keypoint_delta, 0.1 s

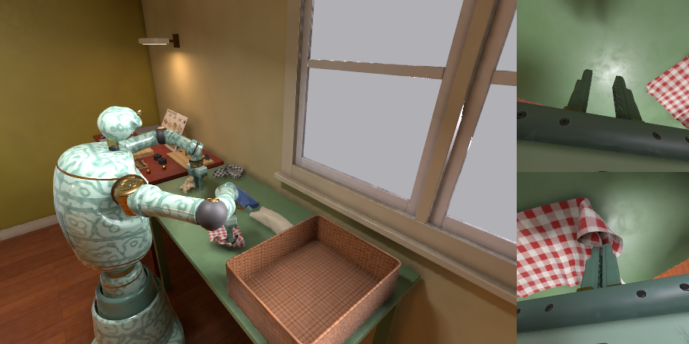R -121 757 938, 3 99 -13, 28 -13 -95, 2. L -308 681 1265, 0 100 1, 73 1 -68, 29. Base. Camera 819, 0 43 90, 100 0 0

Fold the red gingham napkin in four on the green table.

R497491514503499486500499495 L482486542507501500491501497 B500500500
